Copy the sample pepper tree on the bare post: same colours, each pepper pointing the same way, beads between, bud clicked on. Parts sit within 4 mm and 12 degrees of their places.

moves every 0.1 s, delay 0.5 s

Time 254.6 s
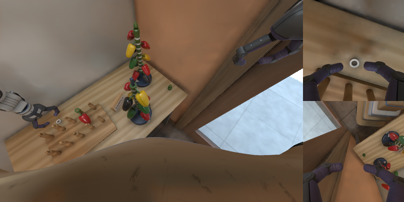C564 R571553305499599515400500491039t500472630i500527631e619481265 L360654298500600500545500590039t500528630i500472631e369543261

L501498499
hold
L501499499
L506506497
L510513495500501500500
L508515495
L505514497
L503509499
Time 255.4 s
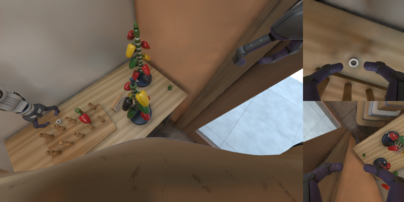C564 R571553305499599515400500491039t500472630i500527631e619481265 L361654298500600500544500590039t500528630i500472631e369543261

L501505499
L501502499
hold
hold
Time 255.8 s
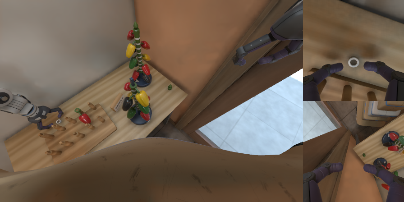C564 R571553305499599515400500491039t500472630i500527631e619481265 L363659297500600500545500589039t500528630i500472631e370545262

Lt500494500i500505500
hold
Li500505500
Lt500498500i500505500
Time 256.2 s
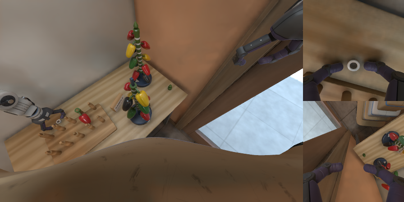C564 R571553305499599515400500491039t500472630i500527631e619481265 L364663297500600500545500589039t500528630i500472631e371548264

Li500505500
Lt500498500i500505500
Lt500497500i500505500
Lt500496500i500502500
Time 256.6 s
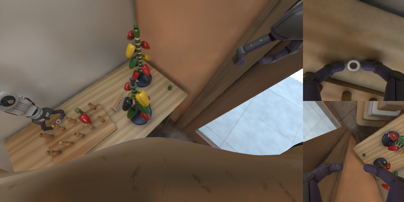C564 R571553305499599515400500491039t500472630i500527631e619481265 L364663297500600500545500589029t500523630i500477631e371548263

Lt500498498i500506497
Lt500494495i500512493
Lt500490493i500518489
Li500516491
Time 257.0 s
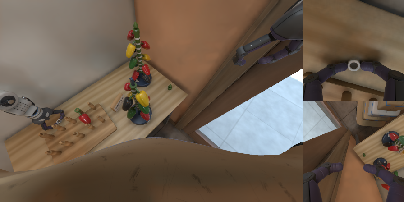C564 R571553305499599515400500491039t500472630i500527631e619481265 L364662297500600500545500589022t500521631i500482631e371548263

Lt500489495i500517491
hold
hold
L501487499
L503473500
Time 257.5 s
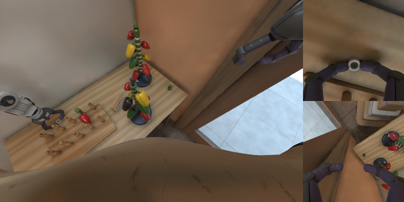C564 R571553305499599515400500491039t500472630i500527631e619481265 L364662297500600500545500589020t500520629i500483630e371548263

L509461501501498500500
L516454502500496501500
L527451503500495501500
L536450505500494500500
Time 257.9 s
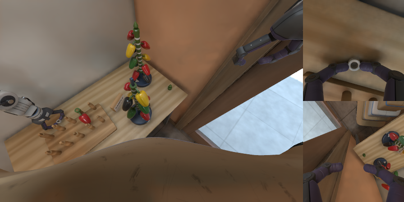C564 R571553305499599515400500491039t500472630i500527631e619481265 L364661297500600500545500589020t500520630i500484630e370546263

L542455505499494500500
L547457504499495500500
L550461502499495500500t500492497i500510496
L552463501499495500500t500494499i500507499
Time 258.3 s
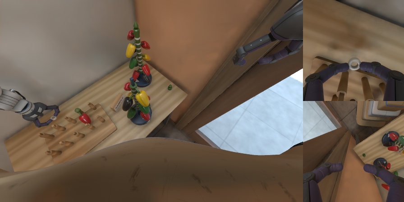C564 R571553305499599515400500491039t500472630i500527631e619481265 L370642298499600501541499591019t500520630i500484630e366537256

L544470500499496500500t500501505i500497508e511485524
L523484499t500499504i500499506e507488515
L507495498t500497502
Lt500495500
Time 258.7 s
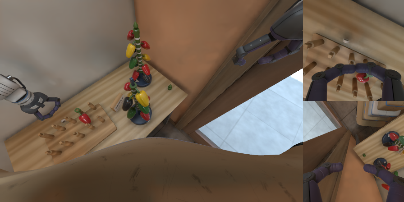C564 R571553305499599515400500491039t500472630i500527631e619480265 L386626300499600502535499594000t500511625i500497623e366533256

Lt500499499i500501499
Lt500498498i500504498
hold
L500499499500499500500t500498499
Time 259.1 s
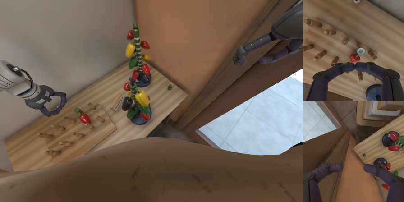C564 R571553305499599515400500491039t500472630i500527631e618481265 L400617300498600502530499595000t500510630i500495630e368528263

L496502500500496500500t500503500i500497500
L492506502500492499500t500512501i500485501
L490508503500485497500t500518501i500478500
L489509503500480496500t500516501i500481500
L488509503500477496500
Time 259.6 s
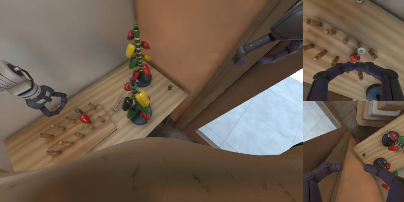C564 R571553305499599515400500491039t500472630i500527631e619481265 L400617300498600501530500595000t500509630i500496630e369528263

L488509504500475495500t500503500i500495500
L488510504501473495500
L487510504502473495500t500499499
L487510504502474496500
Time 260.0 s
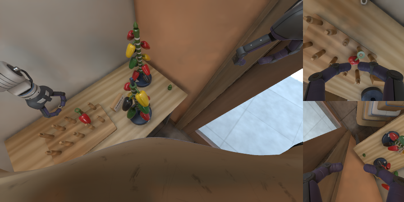C564 R571553305499599515400500491039t500472630i500527631e619481265 L397620301501600500517500598019t500520631i500484631e368529262

L487510504502474496500
L487510505503473496500
L487510505504473496500
L487510505504474496500
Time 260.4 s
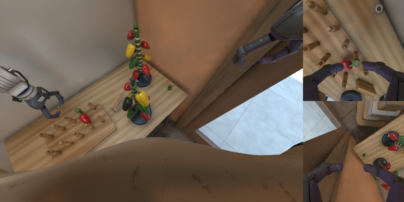C564 R571553305499599515400500491039t500472630i500527631e619481265 L391625303508600502475500597039t500528631i500473630e366533257

L487510505504474496500
L487510505505473497500
L487510505505473498500
L487509506505474498500
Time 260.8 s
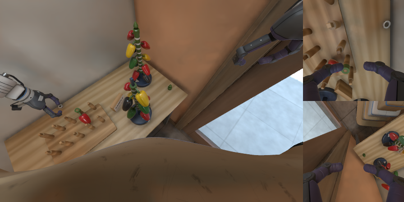C564 R571553305499599515400500491039t500472630i500527631e619481265 L386630306512599509440500580038t500528630i500473630e365535253

L487509506506474498500
L487508506506474499500
L486508506506474500500e500502500
L486509507506473500500e501502503
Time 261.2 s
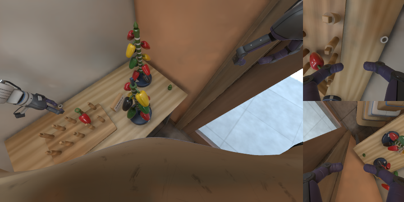C564 R571553305499599515400500491039t500472630i500527631e619481265 L380635309512597519416500554038t500528630i500473630e364537250

L486508508506473500500
L486509506506474501500
L487509507506474502500
L487510507506474502500
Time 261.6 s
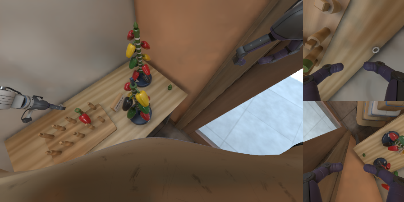C564 R571553305499599515400500491039t500472630i500527631e619481265 L374640312506595530402500518038t500528630i500473630e364539247

L488510507505474503500
L490511506505476503500
L493510505504480503500
L495509503503485503500
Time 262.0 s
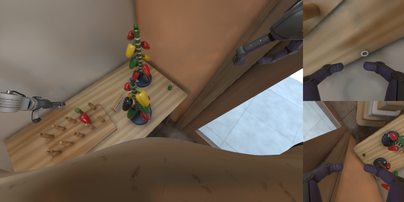C564 R571553305499599515400500491039t500472630i500527631e619481265 L366645316490592537404500473038t500528630i500473630e365542250

L497507502501491502500
L499503501501496501500
hold
hold
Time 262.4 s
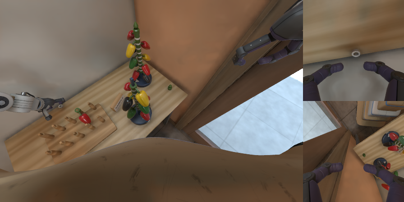C564 R571553305499599515400500491039t500472630i500527631e619481265 L361650319475589538417500444038t500528630i500473630e367546255

hold
hold
L500498499
hold
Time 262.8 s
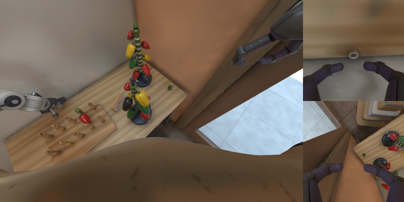C564 R571553305499599515400500491039t500472630i500527631e619481265 L359653320467587535427500431038t500528630i500473630e369549259

L500498499
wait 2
L497507503
L495516506e509510514
L496517505
L498514503
L500510499
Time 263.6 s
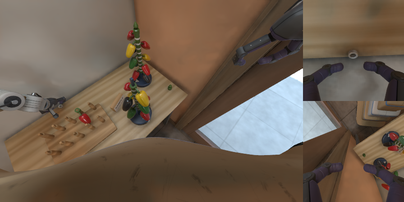C564 R571553305499599515400500491039t500472630i500527631e619481265 L359653320467587536427500431038t500528630i500473630e369549259

L501505499
L501502499
hold
hold
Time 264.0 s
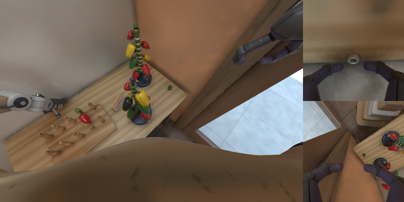C564 R571553305499599515400500491039t500472630i500527631e619480265 L357660323467587535427500431038t500528630i500473630e372554263

hold
Lt500495500i500505500
hold
Li500505500
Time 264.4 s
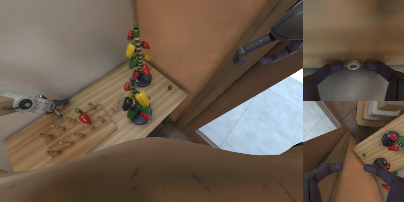C564 R571553305499599515400500491039t500472630i500527631e619481265 L357663323467587536427500432038t500528630i500473630e373555264

Lt500498500i500505500
Lt500498500i500505500
Lt500498500i500505500
Lt500497500i500505500
Lt500496500i500505500
Lt500499498i500503498
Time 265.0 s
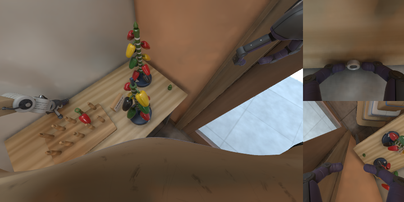C564 R571553305499599515400500491039t500472630i500527631e619481265 L357662323467587536427500432029t500523630i500477630e373555264

Lt500495496i500510494
Lt500491495i500515491
Lt500495498i500509496
Lt500497499i500507497
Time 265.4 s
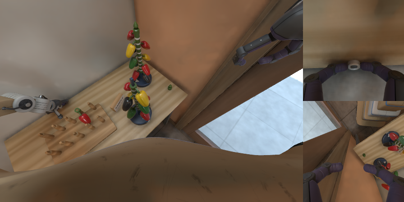C564 R571553305499599515400500491039t500472630i500527631e619480265 L357662323467587536427500432021t500520631i500483631e373555264

hold
hold
L502486499t500494498i500509496
L505473499499501500500
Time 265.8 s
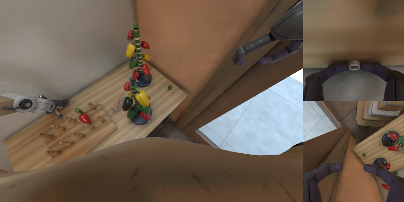C564 R571553305499599515400500491039t500472630i500527631e619481265 L357662323467587536427500432020t500520629i500483630e373555264

L515464500499507500500i500510496
L527460501499515499500t500493497i500512494
L539458501498521499500t500492497i500514493
L546459501497524499500t500491496i500515491
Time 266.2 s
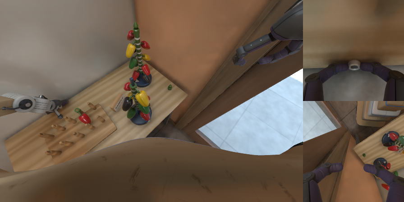C564 R571553305499599515400500491039t500472630i500527631e619480265 L357662322467587536427500432020t500520629i500483630e373555264

L550461502497525498500t500490495i500517490e495482495
L551464502498525498500t500489495i500519489e498486499
L553465501498525499500e500486505
L553466501498524500500e502488511
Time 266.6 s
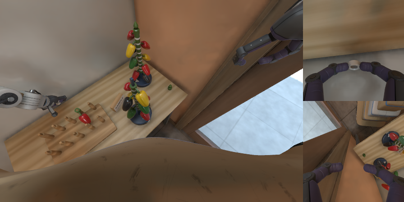C564 R571553305499599515400500491039t500472630i500527631e619481265 L368645323475588540415500447020t500520630i500483631e367545257

L554465501498523500500t500489494
L555466501498522500500
L555465501499521500500
L553466500499521499500
